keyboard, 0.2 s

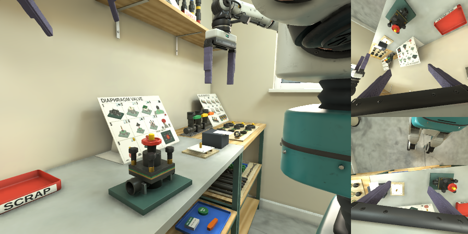R 163 -37 712, 0 100 0, -73 0 -68, 128. L -197 -147 426, -1 54 84, -95 27 -18, 128. Base. Camera 1113, 0 13 99, 100 0 0

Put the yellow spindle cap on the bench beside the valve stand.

L> d9 f10 w29 k4 e4 j3
